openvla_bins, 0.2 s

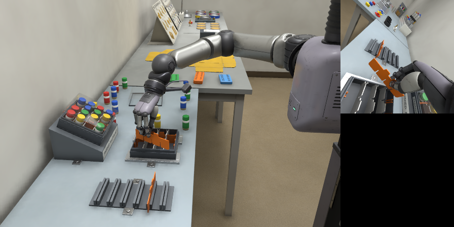R -65 54 904, -3 93 37, -53 30 -80, 0, tips 13 33 104, 20 44 105, 5 43 105, -8 36 47. Base. Camera 533, 0 -90 -43

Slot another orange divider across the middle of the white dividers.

129 122 143 127 101 116 1 128 128 128 128 128 128 128 128 128 128 128 128 128 128 128
